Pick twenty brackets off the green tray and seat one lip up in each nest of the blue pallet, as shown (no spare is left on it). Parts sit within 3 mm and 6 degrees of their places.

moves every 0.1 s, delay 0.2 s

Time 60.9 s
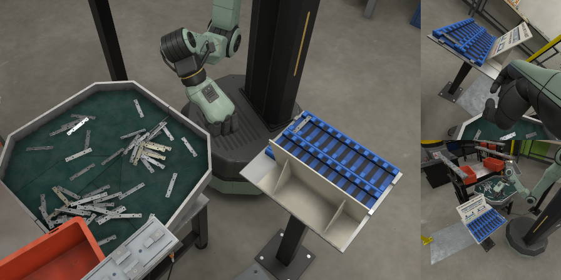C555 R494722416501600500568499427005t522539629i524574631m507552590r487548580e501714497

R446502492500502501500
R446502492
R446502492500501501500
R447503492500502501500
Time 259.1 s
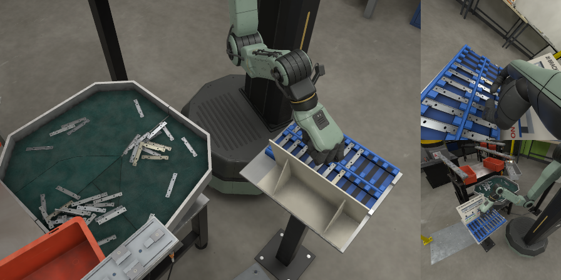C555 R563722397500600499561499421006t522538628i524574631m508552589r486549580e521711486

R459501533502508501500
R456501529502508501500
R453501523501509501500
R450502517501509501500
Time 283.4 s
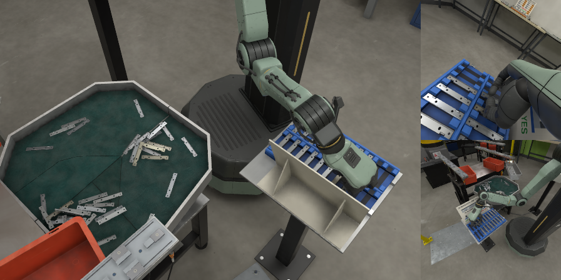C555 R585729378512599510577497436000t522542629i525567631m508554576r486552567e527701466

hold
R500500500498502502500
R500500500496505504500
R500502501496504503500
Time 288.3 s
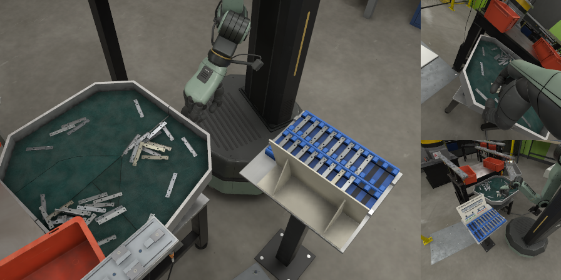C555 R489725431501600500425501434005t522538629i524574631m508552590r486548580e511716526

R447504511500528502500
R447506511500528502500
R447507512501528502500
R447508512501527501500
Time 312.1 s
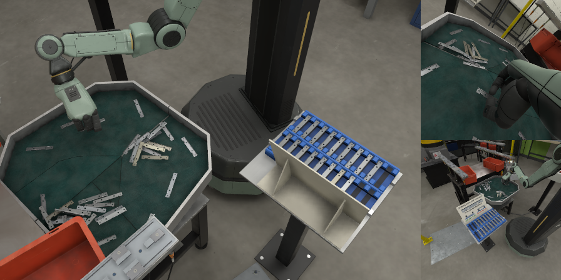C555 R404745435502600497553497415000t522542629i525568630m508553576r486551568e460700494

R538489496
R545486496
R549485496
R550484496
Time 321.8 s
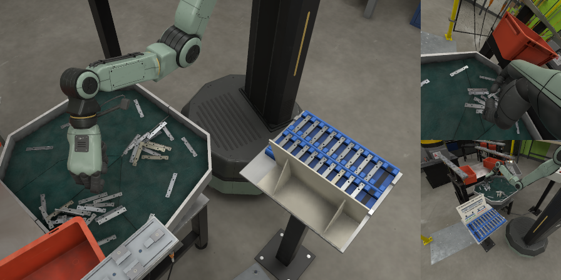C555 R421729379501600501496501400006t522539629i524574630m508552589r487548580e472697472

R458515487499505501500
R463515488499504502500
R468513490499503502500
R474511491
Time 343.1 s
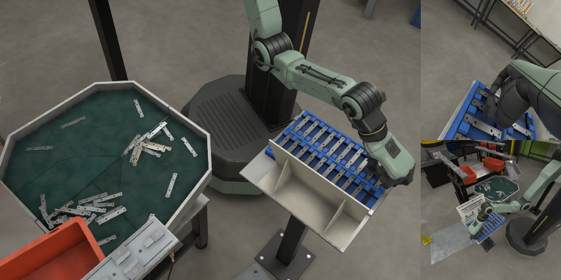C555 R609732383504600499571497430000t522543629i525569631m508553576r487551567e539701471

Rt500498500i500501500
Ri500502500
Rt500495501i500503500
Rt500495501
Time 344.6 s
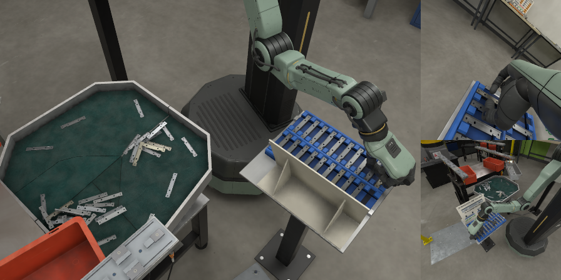C555 R609730383504600500571497430008t522535630i525573631m508553577r487550568e539701471

R472482513501503503500m500500507
R462487518500506501500i499501500m500500507r500499507
R456494522500509501500m500500507r500499506
R453498523501512501500r500499506
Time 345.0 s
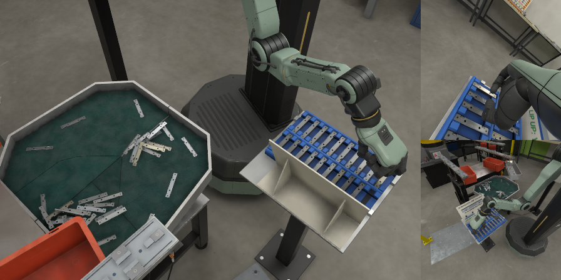C555 R599723387500600500569499428007t522537629i524574630m508552583r487549573e537702472

R452500523501513500500t500501500m500500504
R452501523501513501500
R452501523501514501500
R452500523501515501500
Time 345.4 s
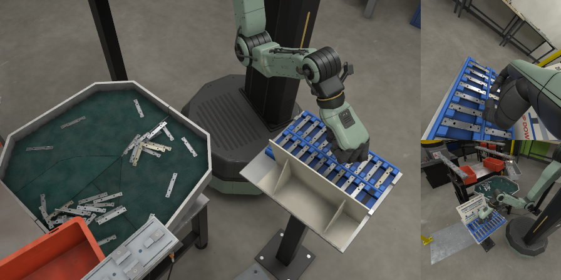C555 R576722398501600499553499415006t522538629i524575631m508552589r487548580e524711488

R452500523501515501500
R452501522501515501500
R451501521501515501500
R450501520501516501500
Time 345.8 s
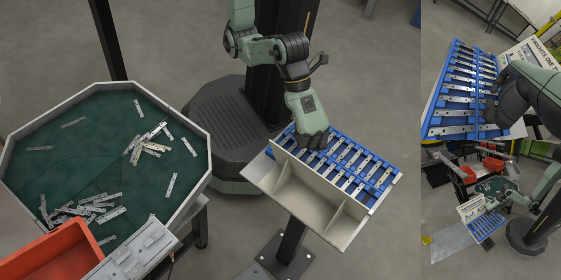C555 R557722407501600499534499406006t522539629i524575631m508552589r487548580e518714498

R450502518501516501500
R450502516501515501500
R449502515500515501500
R448503513500515501500
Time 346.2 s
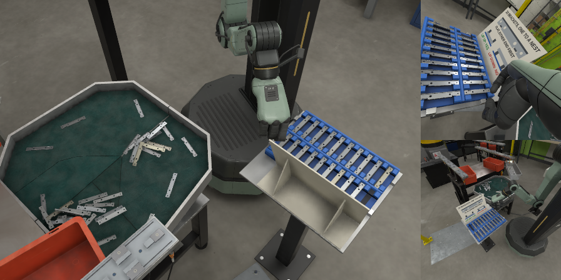C555 R535723415501600500511500401006t522539629i524575631m508552589r487548580e512716511

R447503510501514501500
R447503508501513502500
R447504506500513502500
R448505504500512501500
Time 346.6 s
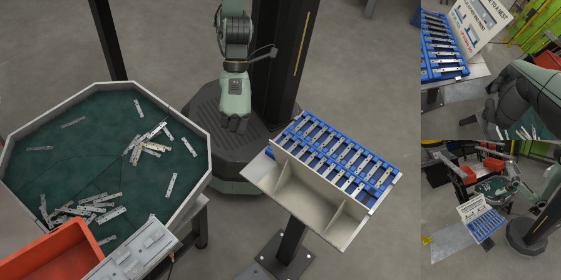C555 R512723420501600500490500401006t522539629i524575631m508552589r487548580e511716520

R447507503500508501500
R447508503500504502500
R448509503
R448511503500501501500
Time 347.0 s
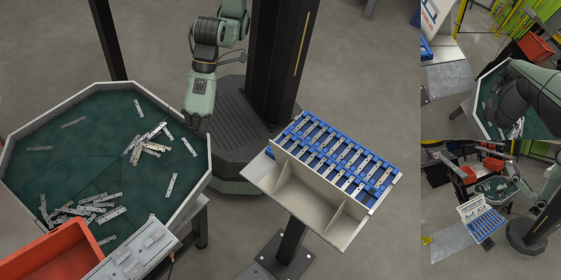C555 R488726421501600500476500403006t522539629i524575631m508552589r487548580e512716521

R448513503
R449514503
R452516503
R455515503
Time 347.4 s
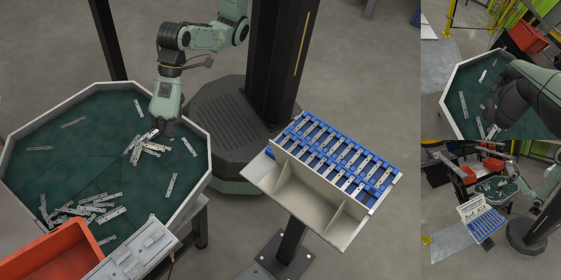C555 R465731423501600500475500403006t522539629i524575631m508552589r487548580e511716516

R460514503
R466512502
R472509502
R479507502
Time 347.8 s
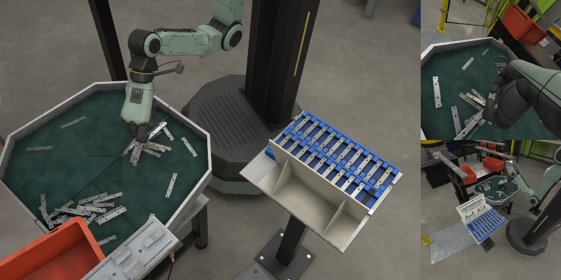C555 R446738424501600500475500403006t522539629i524575631m508552589r487548580e505716510

R489503501
R497501500
hold
hold
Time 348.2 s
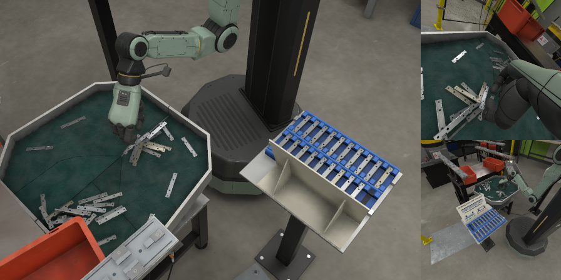C555 R439740424500600500474500403006t522539629i524575631m508552589r487548580e501715508

R508506498
R516513495499500500500
R520517495499500501500
R518517495498500501500
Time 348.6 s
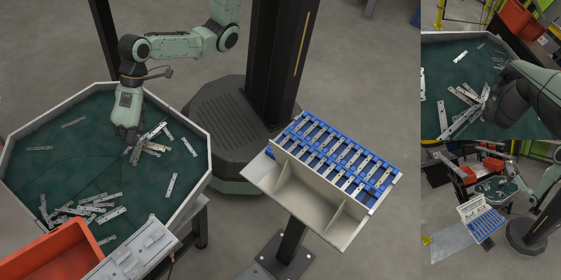C555 R441742423500600500474500403006t522539629i524575631m508552589r487548580e502715508

R513517496
R509517498499500500500
R504513499
R502510500499500500500
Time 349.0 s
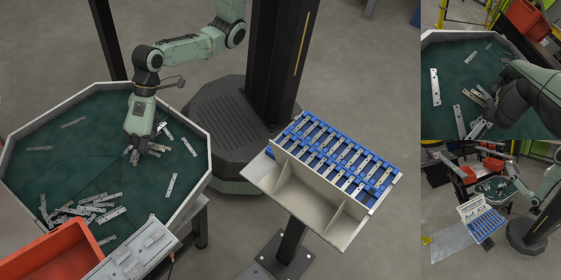C555 R448751421499600498474497403006t522539629i524575631m508552589r487548580e509716514

R501506500
hold
hold
Rt500501500i501498500
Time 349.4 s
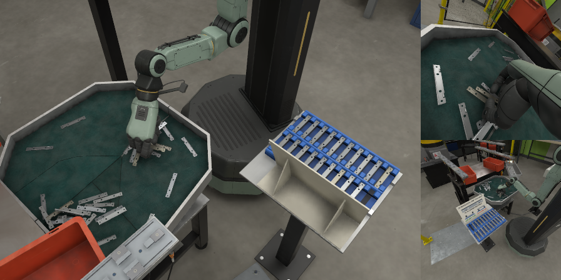C555 R449754421499600497474497403005t522539629i524575631m508552589r487548580e510716515

Rt500504500i501495500
Ri501495500
Ri500495500
Rt500503500i500495500
Rt500503500i500499500
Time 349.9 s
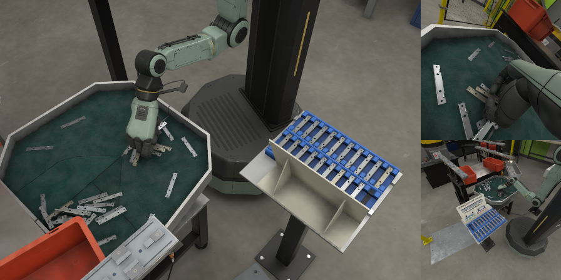C555 R449754421499600497474497403000t522542629i525570631m508552589r487548580e510716515

Rt500500499i500498498
Rt500501498i501496497m500500498r500500498
Rm500500496r500500496
R501497500t501503499
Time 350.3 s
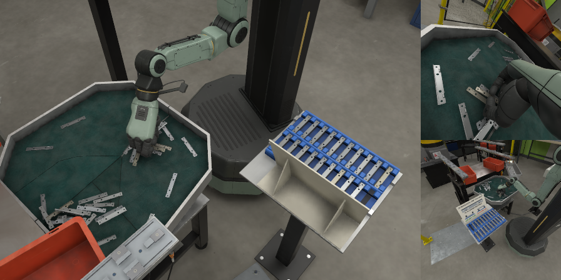C555 R449754421499600497474497403000t522543629i524569631m508552589r487548580e510716515

R503495499m500500496r500500496
R506496498m500500496r500501497
R509497497t500503499
R509496498r500501498
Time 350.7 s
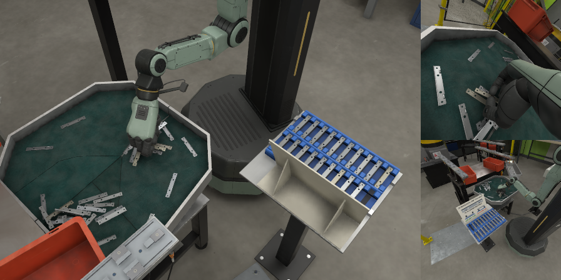C555 R449753421499600497474497403000t523543628i525567630m508552585r487548575e510716515

R508494498
R506490498
R503486499
R501481499
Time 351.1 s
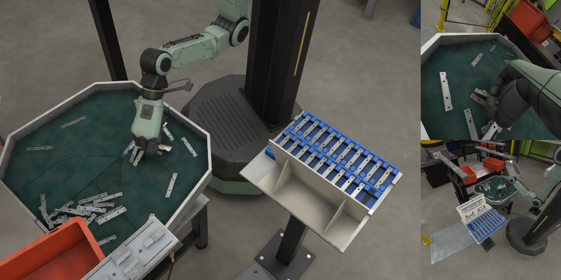C555 R453751420499600497474497403000t522544628i525567630m508552582r487549572e511716516

R501480500
R501488500
R500497500
hold
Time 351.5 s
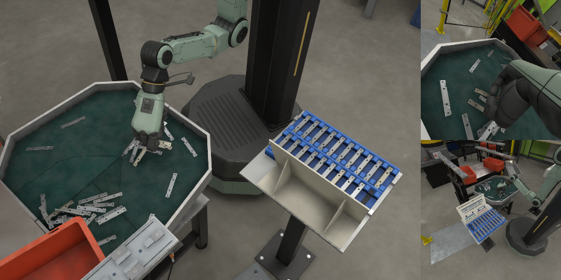C555 R454742420499600496474496403000t522544628i525567630m508552582r487550572e509716514

R500500500
R502499500
R512494501
R524489501500499499500
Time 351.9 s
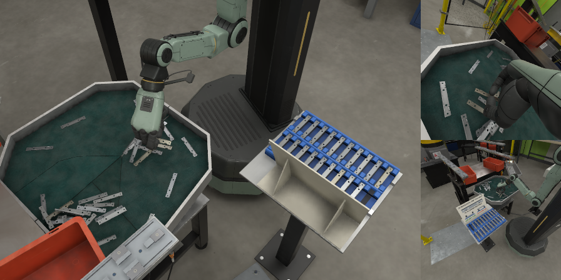C555 R454742420499600497474497403000t522544628i525567630m508552582r487550572e509716514

R534484502500496499500
R541482502500493499500
R545482502500492498500
R546482502500492498500
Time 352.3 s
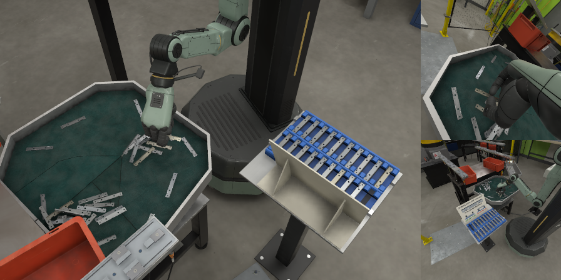C555 R464738420500600497477497403000t522544628i525567630m508552582r487550572e512716517

R548483503500491498500
R549485503500490498500
R549487503500490498500
R550489502500489498500
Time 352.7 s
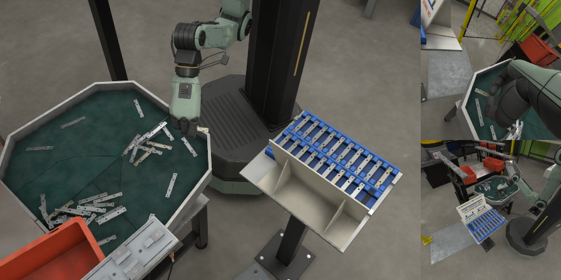C555 R485730422501600496489497401000t522544628i525567630m508552582r487550572e514716522

R551492502500489498500
R551494501500489497500
R551495498500488497500
R550496494500488498500
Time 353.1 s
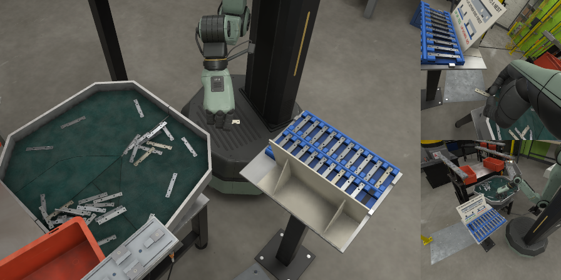C555 R507725423503600497505497400000t522544628i525567630m508552582r487550572e513716525

R549498488501489498500
R548498482501489498500
R546498477500488497500
R545498473500488497500
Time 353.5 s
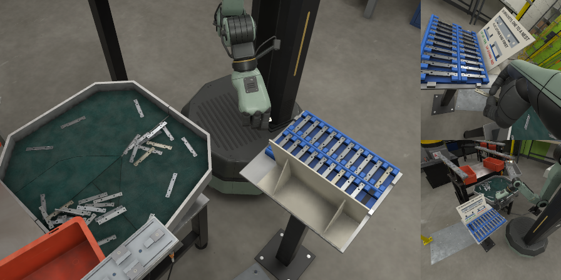C555 R529723421505600498522497402000t522544628i525567630m508552582r487550572e511716521

R542499469500489498500
R540499467500489498500
R539499465500489498500
R538499464500490498500
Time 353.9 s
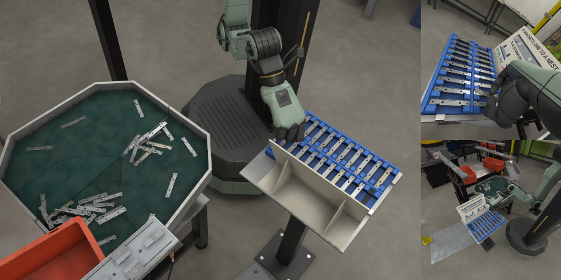C555 R549722410507600500538497408000t522544628i525567630m508552582r487550572e514715505

R537500463500490498500
R536500462500490498500
R537499463499490498500
R536499463499491498500
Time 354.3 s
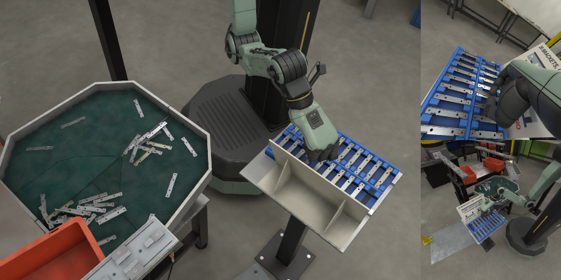C555 R569723393509600503554498416000t522544628i525567630m508552582r487550572e522709482

R534500464500492498500
R532501466500494498500
R525506469499496498500
R517512474499497499500
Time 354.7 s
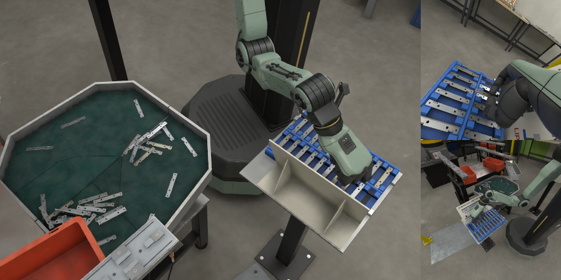C555 R583723379510599506564498423000t522544628i525567630m508552582r487550572e528703469

R510514479499499499500
R505514484499500498500
R501509491i501496498
hold
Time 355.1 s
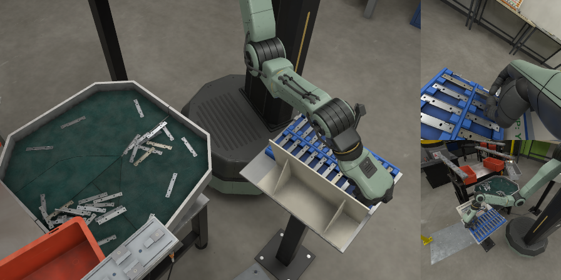C555 R592727368510599507568498427000t523544628i525567630m508552582r487550572e533696460

hold
hold
Rt500502500i500498500m500501499
Rt500502499i500498500m500501498r500501499
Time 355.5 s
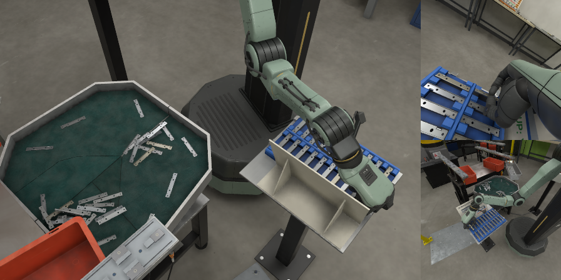C555 R592729365512599506568497427000t523545627i525565629m508552582r487550572e533696459

Rt499501501i499500502m499500508r500499508
R500499500500502501500t500503501i500499501
R500499500500503501500i500499501
Rt500501500i500500501
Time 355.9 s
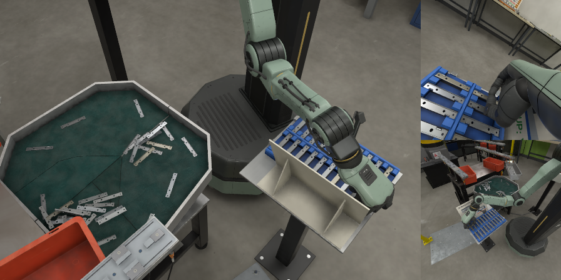C555 R592729365511599506568496426000t522546628i525563630m508552585r487549576e533696459

Rt500501499i500497499m500500499r500500499
R500502500i500498499r500500498
R500509500500501500500t500498499i500502499m500500499r500500499
R500510499t500494500i499508500m500500501
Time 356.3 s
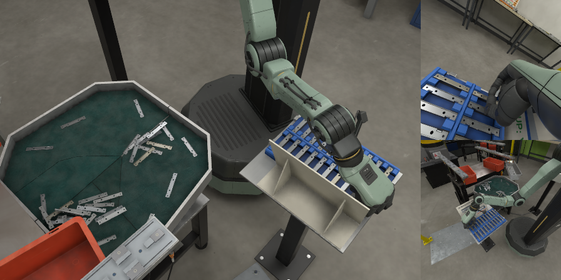C555 R592729365511599505566497425000t522547629i525563631m508552589r487548579e533696459

R500501499t500492501i499510500r500500501
R500489500499500502500t500499501i499503500
R502479501496498508500t500498500i499502500m500500501
R503472500495497510500t500499500i500502500
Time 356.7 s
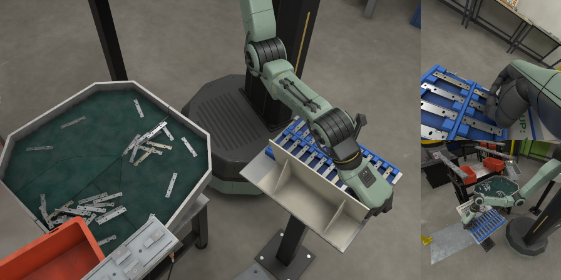C555 R592731365511599506565497424000t522543628i524570631m508552589r487548579e533696460

R502468499497495506500t500494500i499506500
R500466499499494502500t500491502i499508500
R499468498500495501500t500489501i498510500
R499474496501496500500t500488501i499511500
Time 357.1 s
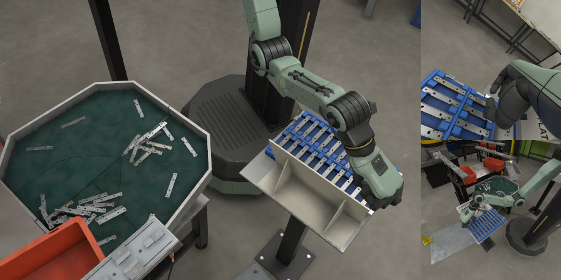C555 R593720365501600500569500428004t522540629i524573630m508552590r487549579e536693457

R500481493501497500500t500491499i499509500
R499488492500498500500
R499494495
hold
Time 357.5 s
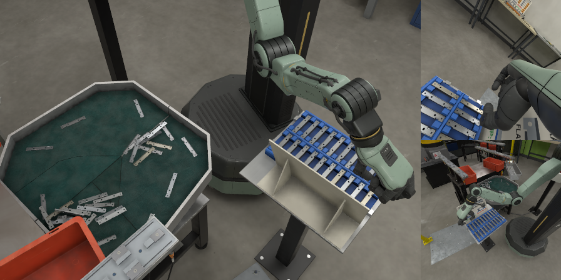C555 R593708363500600500573500432023t522526630i522586631m508552590r487549579e537688451

hold
hold
hold
hold
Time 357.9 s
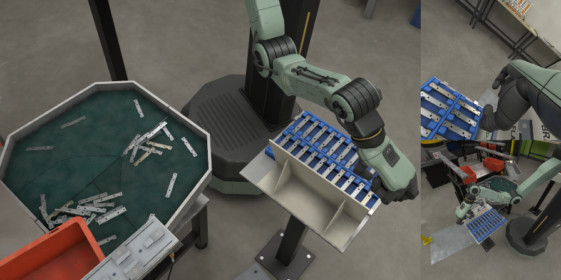C555 R592707362500600500574500433026t522525629i522588631m508552590r487549579e538687450

hold
hold
hold
hold
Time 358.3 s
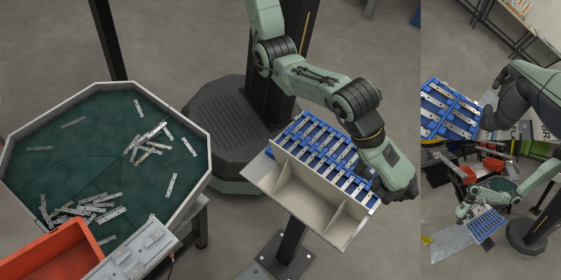C555 R592707362500600500574500433026t522525629i522588631m508552590r487549579e538687450

hold
hold
hold
hold
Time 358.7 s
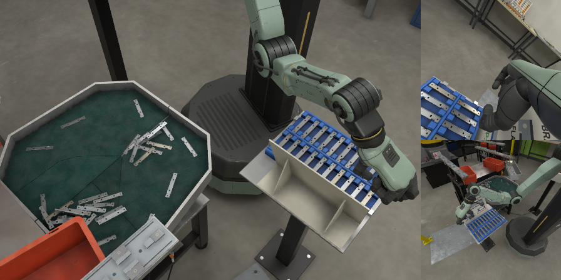C555 R592707362500600500574500433026t522525629i522588631m508552590r487549579e538687450

done
